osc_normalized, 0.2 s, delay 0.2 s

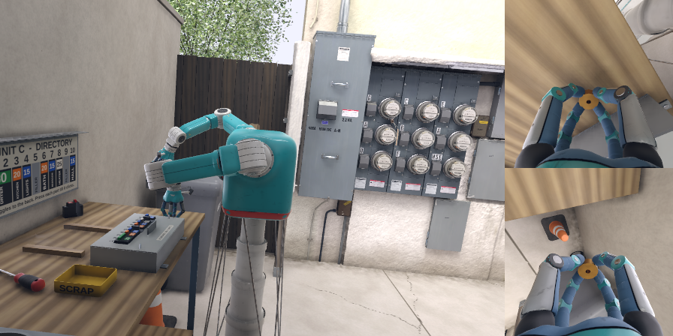R 502 -386 182, 44 -11 -89, 44 -84 32, 20, tips 0 -18 122, 16 0 123, 0 16 123, -18 0 122. L 351 -82 39, 0 -1 -100, -100 1 0, 21, tips 0 17 122, 17 0 122, 0 -17 122, -17 0 122. Base. Camera 51 1288 521, -2 -99 -17, -100 0 9

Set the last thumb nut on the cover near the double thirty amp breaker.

[0.000, 0.000, 0.000, 0.000, 0.000, 0.000, 0.91, 0.000, 0.000, 0.000, 0.000, 0.000, 0.000, 0.000, 0.000, 0.000, 0.000, 0.000, 0.000, 0.003, 0.141, 0.176, -0.092, -0.047, 0.436, 0.91, 0.000, 0.000, 0.000, 0.000, 0.000, 0.000, 0.000, 0.000, 0.000, 0.000, 0.000, 0.000, 0.000, 0.000, 0.000]
